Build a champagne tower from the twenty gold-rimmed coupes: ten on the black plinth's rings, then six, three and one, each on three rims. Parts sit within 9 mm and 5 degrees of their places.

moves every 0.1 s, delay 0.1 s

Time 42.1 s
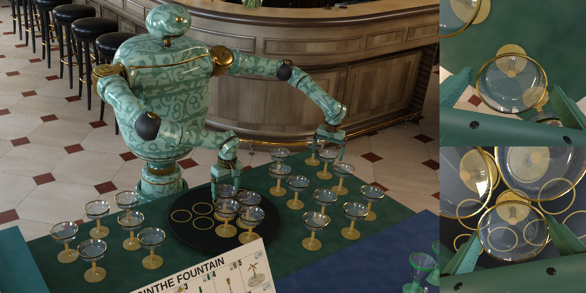C528 R517753633500600503416501446087e450675613 L630756718500600500411500545110e580676764

R500500500
R500500500500500500523 L500499500500500500474
hold
hold
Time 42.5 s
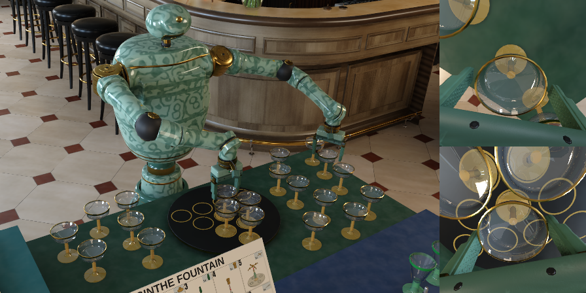C528 R517753633500600503416501446104e450675613 L629756718500600500411500545093e580676763

hold
hold
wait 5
R499492500 L499492500
R499483499 L499482500
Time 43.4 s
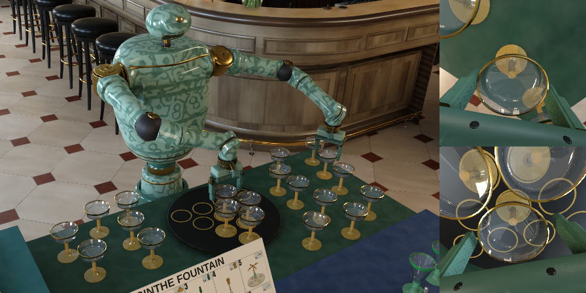C528 R517753633500600503416501446110e450675613 L629756718500600500411500545088e580676763

R496475496500498500500 L499470500
R491473493500495500500 L497461498
R484479485500493500500 L491453492
R479489479500491500500 L484451487
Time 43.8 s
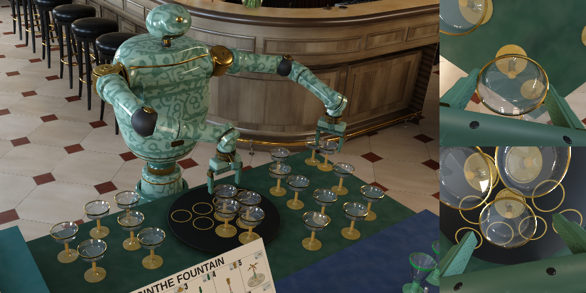C528 R514743631500600503419502442110e448669610 L628743717500600500411500545088e579671767

R476496475500490500500 L475455480500500500500
R475499474500489500500 L468462474
R475501475500489500500 L461472470500500500500
R475502475499488500500 L457481467
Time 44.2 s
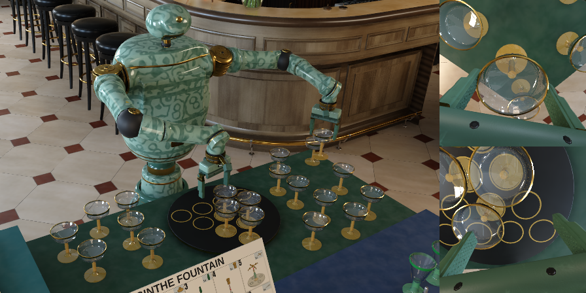C528 R504742620500600503428502430110e437668604 L617726709500600500411500545088e579666770

R475502475499487500500 L455488465
R475501474500487500500 L454493464500500500500
R475501475500487500500 L454496464
R475501475499487500500 L454499464
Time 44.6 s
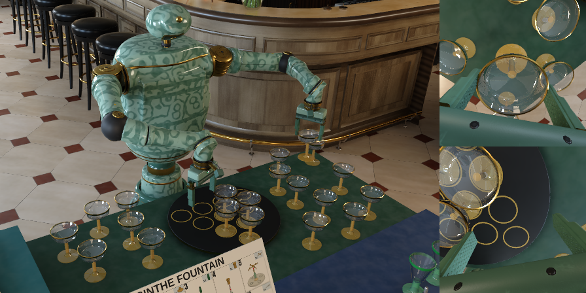C528 R494742610500600502442502418110e426669600 L598722695501600500411500545088e580667765

R475501475499486500500 L454499465499500500500
R475501474500486500500 L454499465e506507468
R475502474500486500500 L454499465
R475502475499487500500 L454499465
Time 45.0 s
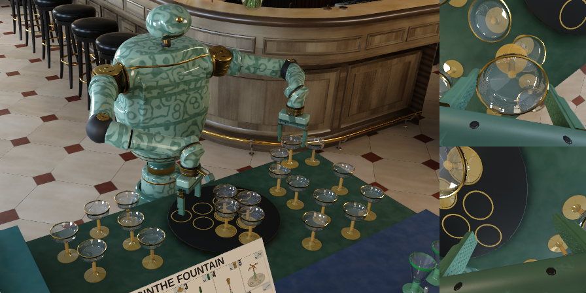C528 R483743599500600501460501408110e414670598 L579722680501600500411500545088e583671754

R476501475499487500500 L454499465
R475501475500487500500 L454500465499501500500
R475501474500487500500 L454502465
R475501474499488500500 L455504466
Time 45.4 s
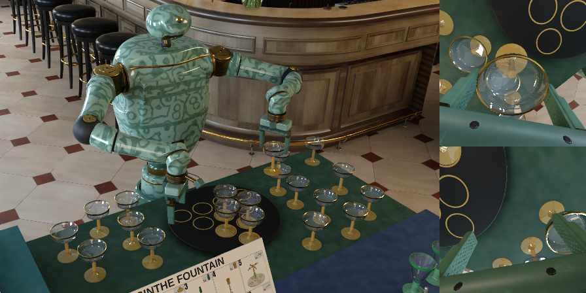C528 R473744589500600501479501402110e404671598 L560722665500600500411500546088e583674736

R476501475499489500500 L456510467
R475502475500489500500 L459518469
R475502475500490499500 L466530475499500500500
R476504476499491499500 L474537482
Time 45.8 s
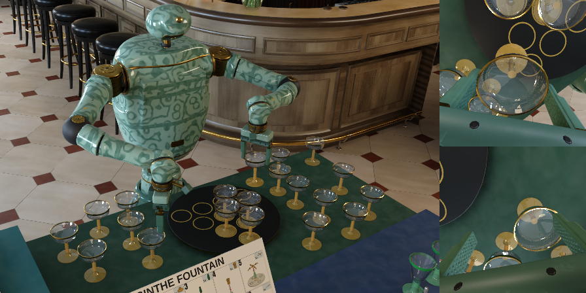C528 R462744578500600501495501400110e396672598 L542728652500600501411500546088e578678716

R480510480499493500500 L484535490e486528491
R485516484499495501500 L493528496
R492513491500497500500 L499516500
hold
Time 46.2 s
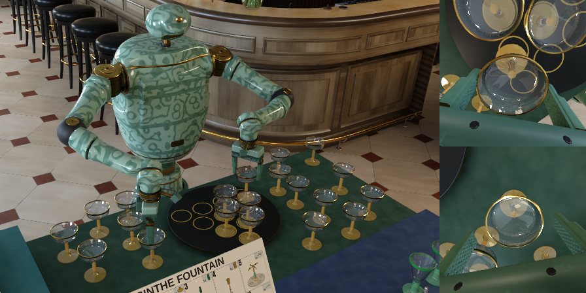C528 R455749570500600500505500400110e391674599 L536742648500600500411500546088e572688710

hold
hold
hold
hold
R500499501
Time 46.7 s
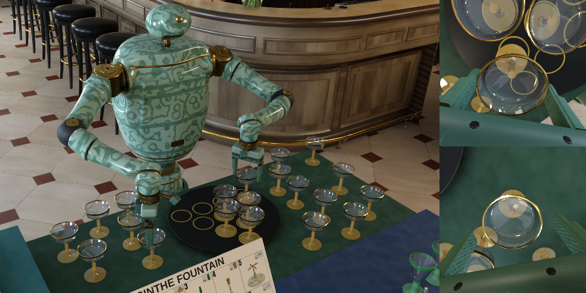C528 R455750570500600500505500400110e391675600 L536742648500600500411500546088e572689710

hold
L501500500
hold
L500499501
hold
R500502501 L498504499501500501500
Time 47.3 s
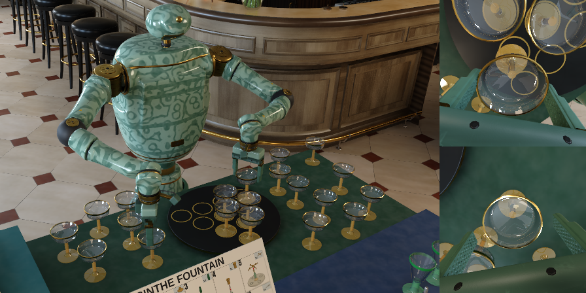C528 R455750570500600500505500400110e391675600 L537742648500600500411500546088e572689711

R500507501 L497513496503500502500
R501512501 L496519495503500502500
R501514500 L497519497
R500512501 L499515500
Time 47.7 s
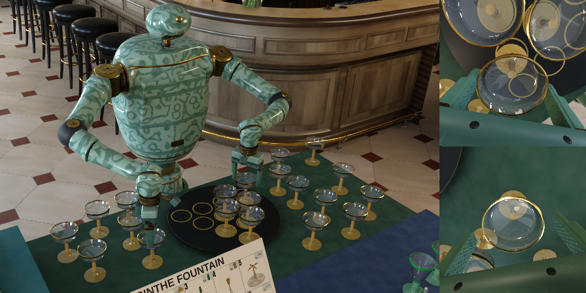C528 R455753570500600500505500400110e392676600 L536747647498600503411497545088e570692709

R500508501 L500509501
R500505501 L500505501
hold
R499500500
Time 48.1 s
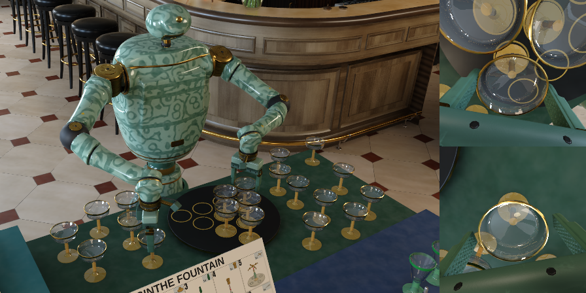C528 R455757570500600500505500400110e393679600 L536752647498600503411497545088e569694709

hold
R499500500500500500474 L499499500500500500522
R500500501
L500499500
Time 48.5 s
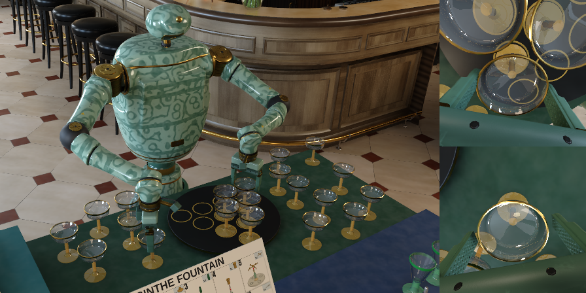C528 R455757570500600500505500400093e393679600 L536752646498600503411497545088e569695709

hold
hold
hold
hold
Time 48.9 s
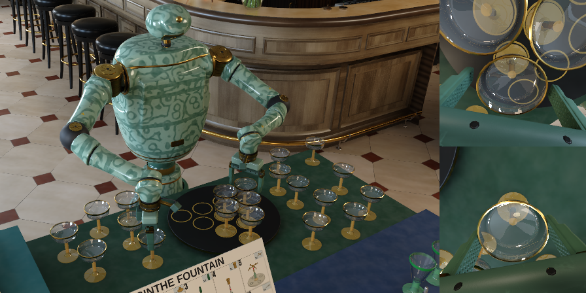C528 R455757570500600500505500400088e393679600 L536752646498600503411497545110e569694709

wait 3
R500492500 L500492501
R500483501 L500483502
R503473505 L504474506500497500500
R508469511 L508472514500494500500
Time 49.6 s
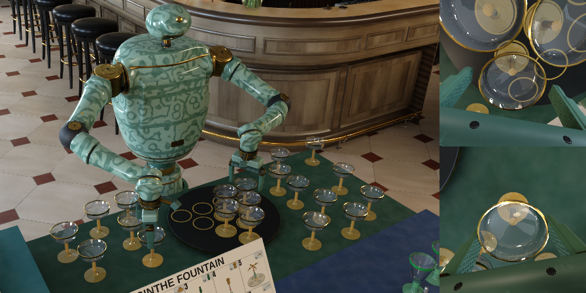C528 R455754570500600500505500400088e392677600 L536749647498600503411497545110e570693709

R515474519 L514479525500490500500
R520483526 L518491534500487499500
R523490531 L521498539500485499500
R524493532 L522501540500484500500
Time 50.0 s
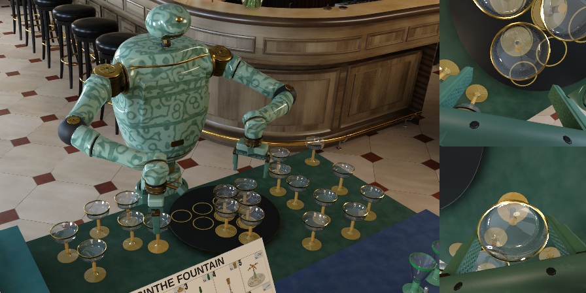C528 R460744577500600500505500400088e393673599 L541741656498600502406498533110e576686718

R524495532e519495497 L522502540500483500500
R524495532500500500500 L521502540500482500500
R524495532 L521502540500482500500
R524495531 L522502540501482499500
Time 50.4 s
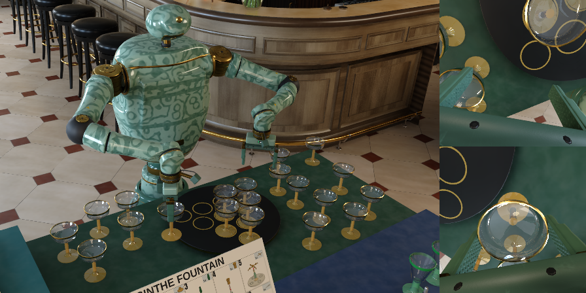C528 R471742590500600500505500400088e400671598 L550741672498600501400498509110e581683737

R523495531 L522502539501482499500
R523495531 L521502539500481499500
R523495531 L521502539500482499500
R524495532 L521501539500483500500
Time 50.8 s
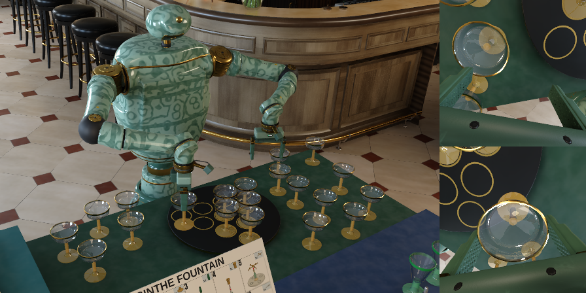C528 R481740603500600500505500400088e410670598 L560742688499600501402499483110e581677756

R524496532 L521502539500483500500
R523499530 L521502540500484500500
R518506523 L521503540500486499500
R512512516 L521505538500487499500
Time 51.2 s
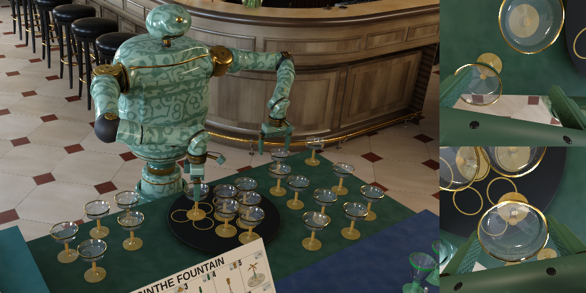C528 R491739616500600500505500400088e422670599 L569743704499600500409499459110e578667773

R505510508 L516511530501490500500
L511516521500494500500
L506512511
L502504504500499500500
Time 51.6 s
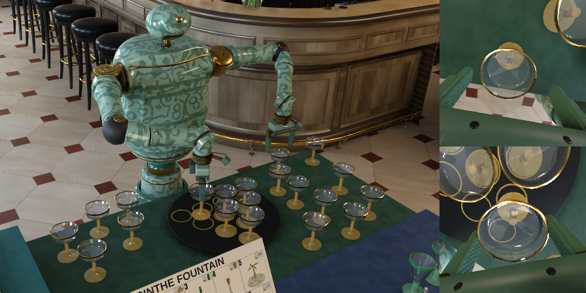C528 R495743620500600500505500400088e426672601 L576748717500600500416500446110e574661781

hold
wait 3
L499500500
hold
L499499500
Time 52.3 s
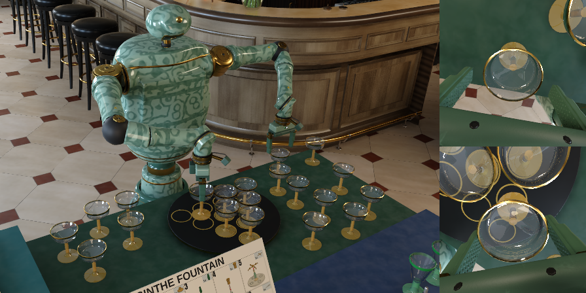C528 R495743620500600500505500400088e426672601 L577749718500600500416500446110e573660781

L499499500
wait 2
R503509501 L500505500
R506519502 L500511500
R505522502 L500515500
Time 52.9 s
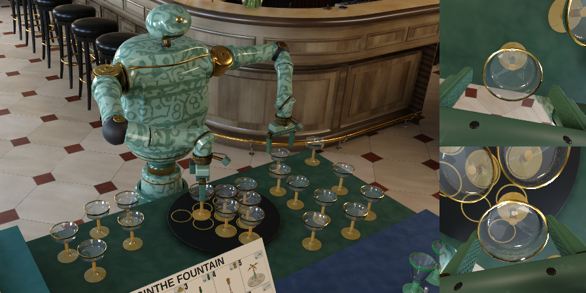C528 R495744620500600500505500400088e427673601 L577750717500600500416500446110e574661781

R502518501 L500514500
R500513500 L499511500
R499508501 L500507500
L500503500
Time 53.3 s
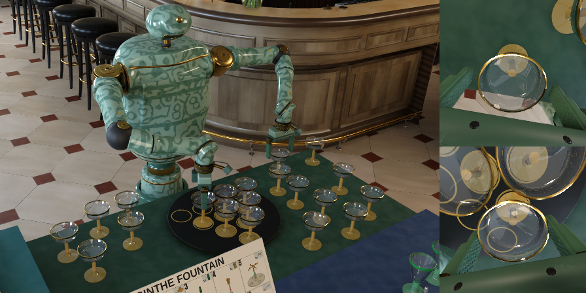C528 R496752620500600500505500400088e428679603 L577756717500600500416500446110e575664779

hold
hold
R500501500500500500521 L500500500500500500474
hold
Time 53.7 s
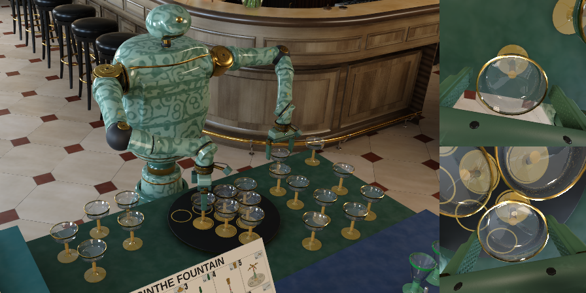C528 R496753620500600500505500400088e428679603 L577756717500600500416500446110e575664779

hold
hold
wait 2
R500492500 L499492500
R499483500 L499482500
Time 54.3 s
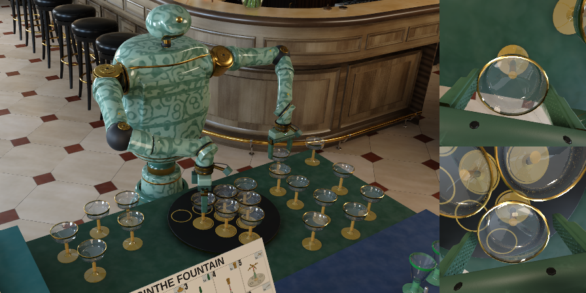C528 R497753620500600500505500400109e428679603 L577757717500600500416500446088e575664779

R493474496500501500500 L499470499
R486471491500503501500 L498462498
R476478481500504500500 L492455492
R467490474500505500500 L486453486
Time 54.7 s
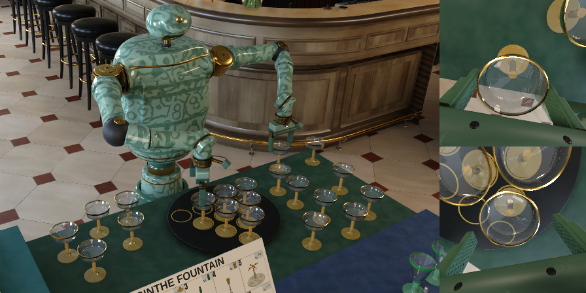C528 R494744619500600500503500400109e425673601 L577746717500600500416500446088e573659782

R462498470501506500500 L479456479500500499500
R461500470501506501500 L473462474
R461501471500506501500 L469469469
R462502471500507500500 L466474466
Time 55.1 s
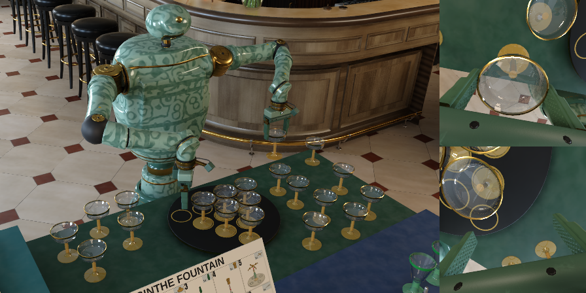C528 R479742607500600500495500400109e409671598 L568728709501600500416500446088e574659780

R462502470500508500500 L464479464
R461501470500508501500 L462483463e517522443
R461501470500507501500 L461487462499500499500
R461502470499507500500 L461488462
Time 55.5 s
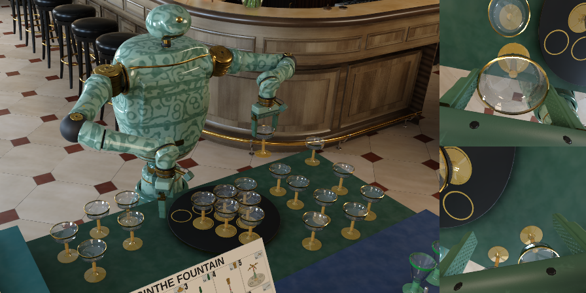C528 R463742595500600500485500401109e392670598 L553719695500600501416500446088e581669761

R461502471499508500500 L461489463
R462501471500508500500 L461489463
R462501470500508500500 L460492463
R462501470500508501500 L460496463
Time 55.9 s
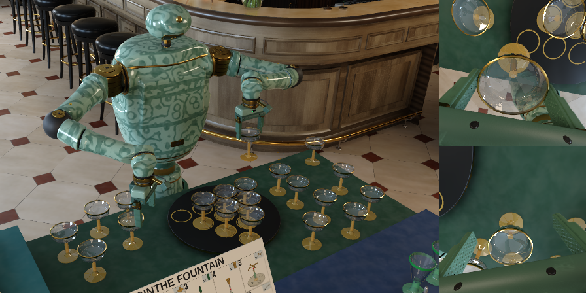C528 R447743583500600500474500403109e379669602 L537714680501600501416501445088e583672733

R462501471500507501500 L461504464e482508443
R462501470500507500500 L463514466
R461501470499507500500 L468527472
R461501470499506500500 L476538479
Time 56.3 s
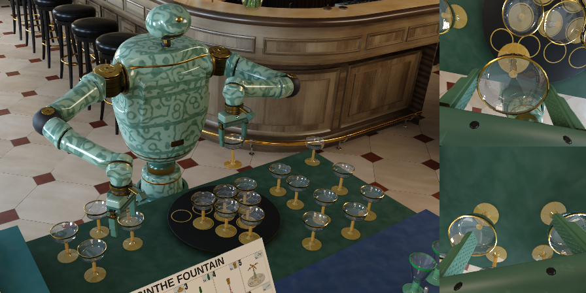C528 R430744570500600501464501407109e370669605 L520716665501600501416501445088e576674708

R462502471500505500500 L486546488e484543496
R464504472500505500500 L493549495
R471511478499504501500 L498542500
R480516485499503501500 L500531501499501500500
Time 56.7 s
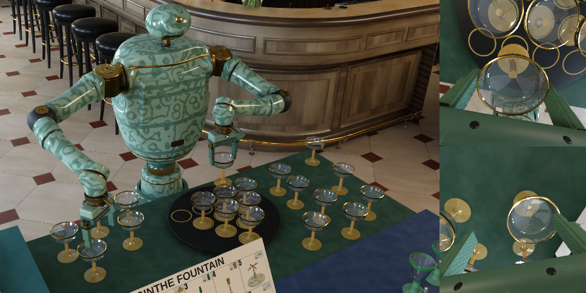C528 R414745558501600501457501410109e366669608 L513734658500600501416501445088e568689703

R490512493 L501516501
R497504497 L501506501
hold
hold
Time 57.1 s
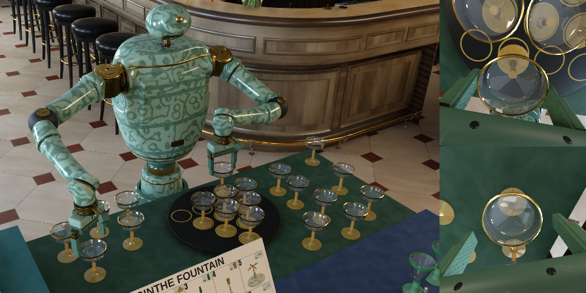C528 R409750554500600500454500411109e367671608 L513742658500600500416500446088e567695706

L500499501
hold
hold
L500499501
hold
L500499501
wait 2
R500505501 L502510498501500502500
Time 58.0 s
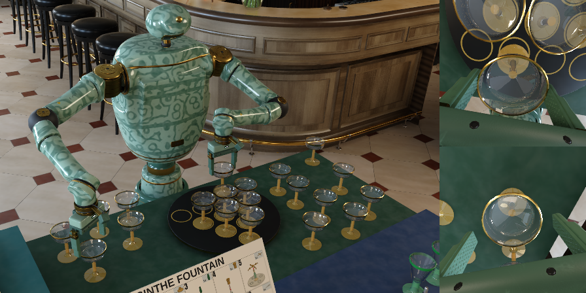C528 R409750554500600500454500411109e367671608 L513742659500600500416500446088e567695706

R500510501 L504519495502500503500
R500513501 L503522496e493518508
R500513500 L501519499
R499511500 L499513501500500500500
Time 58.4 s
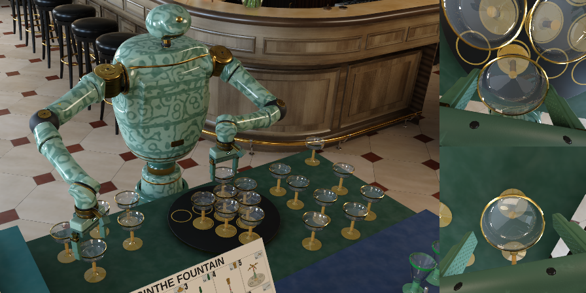C528 R409753554500600500454500411109e367672607 L515749657497600502416499446088e565700708

R500508500 L499507501
L500503500
hold
hold
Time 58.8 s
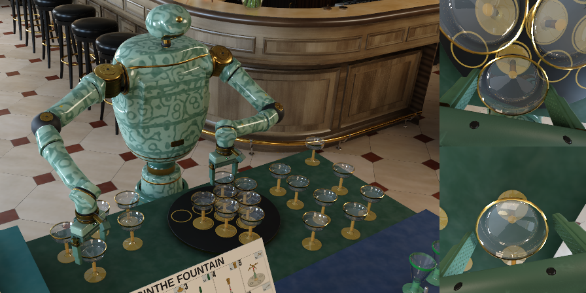C528 R409757554500600500454500411109e369674607 L514753657497600502416499446088e564703710

R500500501500500500474 L500500500500500500522
hold
hold
R500499500
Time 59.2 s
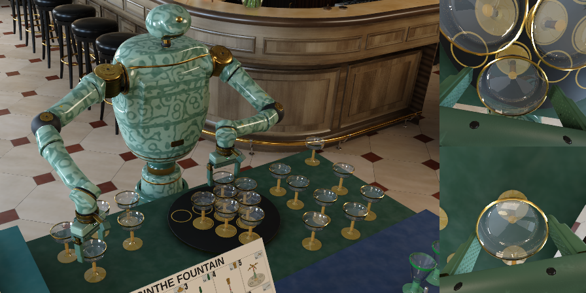C528 R409757554500600500454500411087e369674607 L515753657497600503416499446110e564703709

hold
L500500501
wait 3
R500491501 L500492500
R500482501 L501483501
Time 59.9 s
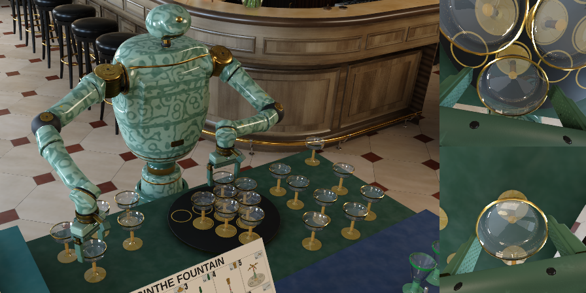C528 R409757554500600500454500411088e369674607 L515753657497600503416499446110e564703710

R500470502e491485503 L506474505500501500500
R500461505e489482503 L512471511500503500500
R502454514 L524478521500506500500
R504452524 L534490530500508500500
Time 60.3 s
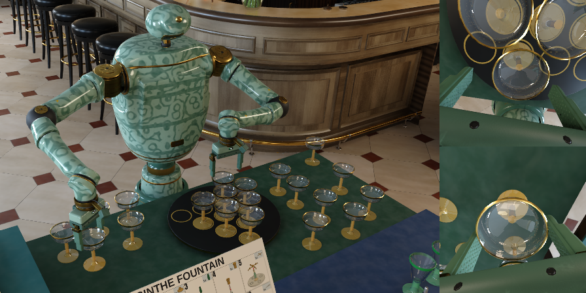C528 R409744555500600500454500411088e365669608 L518742660497600502414499449110e568696710

R508456535 L539497535500509500500e518495551
R511463544 L540500535500510500500e514496554
R514473550 L540501535501511500500
R516481553 L540502535501511500500
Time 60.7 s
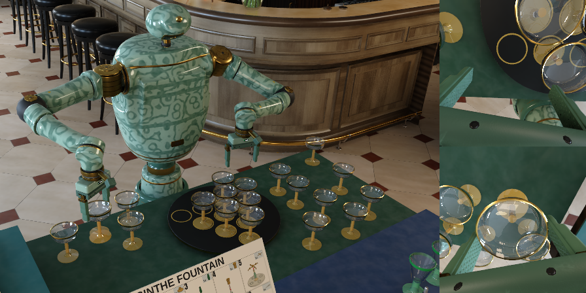C528 R413727570500600499454499411088e357662613 L534741674498600501408498461110e576693729

R520488555 L540502535500512500500
R522492555 L539502535500512500500
R526496554 L540501535500512500500
R529498552 L540501535501513500500
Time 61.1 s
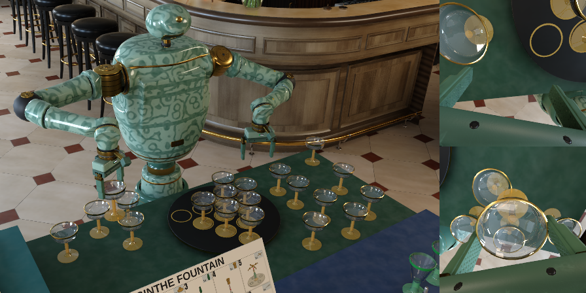C528 R422723592500600499454499411088e353661616 L551742688498600501403498477110e579686751

R532500551 L540501535500513499500
R534500549e529499479 L539501535500513500500
R538500546e540498475 L539501535500513500500
R541499543e549497473 L539501534500513500500
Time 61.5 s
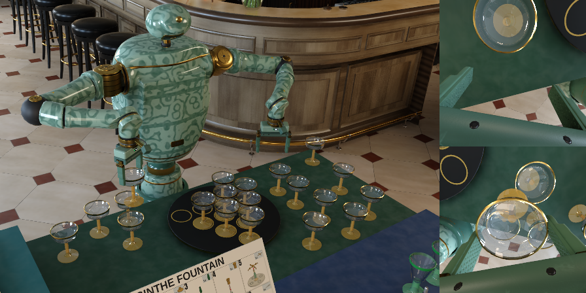C528 R436723612499600499454499411088e362661610 L568742702499600501400499496110e578673769

R543500540e559498475 L539502535500513500500
R545500537e565498479 L539502535500513501500
R547499535e567497484 L539501535500513500500
R549500532 L539501535500513500500
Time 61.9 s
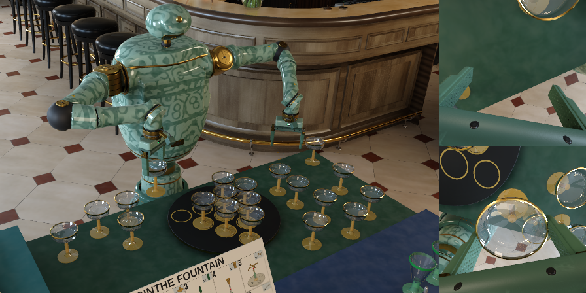C528 R454723628499600500454499411088e385660599 L585743716499600501401499515110e574660780

R551502529 L538501535500512500500
R553505526 L539501534499511500500
R552512523 L539501534499511500500
R550519520 L539501534500510500500
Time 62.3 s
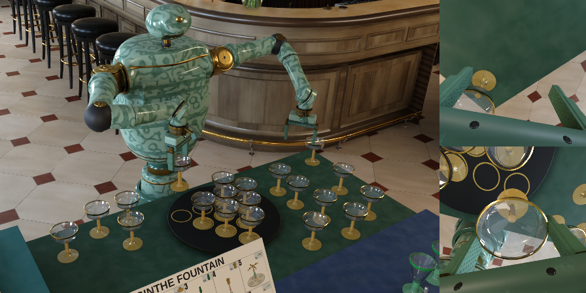C528 R476725639499600500454499411088e414659597 L602744730500600500405500531110e572653784

R543529516 L538501534500510500500
R533536511e530532513 L537504533500509500500
R519535507e516532510 L529510526500506500500
R509527503 L518516517500504500500
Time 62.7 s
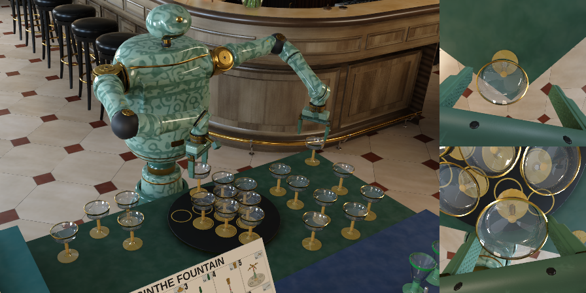C528 R492737645499600500454500411088e433668602 L618745744500600500410500543110e571652784

R503515501 L508512508
hold
hold
hold
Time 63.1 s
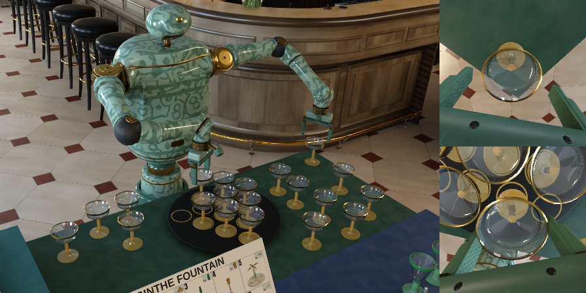C528 R493743645500600500454500411088e435674604 L621749747500600500411500546110e572656783

hold
L500500500
R501505500 L500503500
R503515499500500501500 L500508499
R503521498501500501500 L499512499
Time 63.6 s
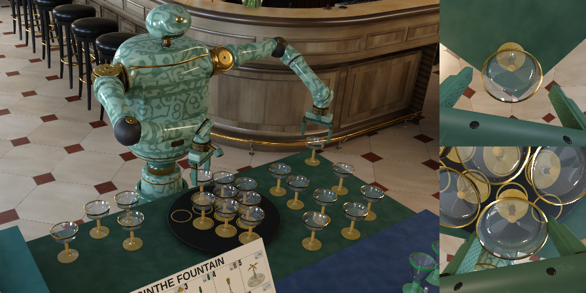C528 R493745645500600500454500411088e435675604 L621750747500600500411500546110e572656783

R502520499 L499513500
R500515500 L499511500
R499510501 L500509500
R500505501 L500506500
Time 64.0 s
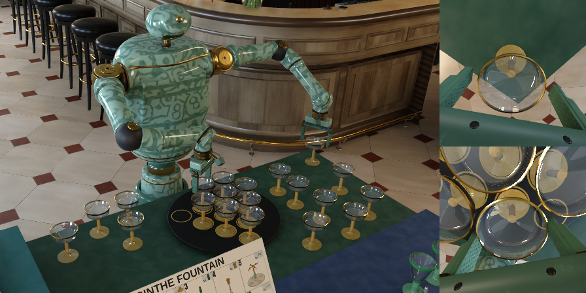C528 R494753644499600501454500411088e435681606 L621755746500600500411500545110e573659781

hold
R500500500
hold
R500501500500500500511 L500499500500500500474
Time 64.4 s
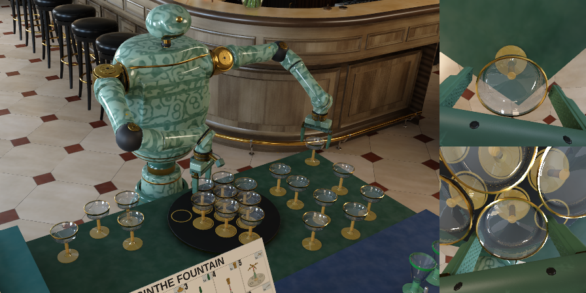C528 R494753645499600501454500411088e435682606 L621756746500600500411500545110e574660781

hold
hold
R499499500
hold
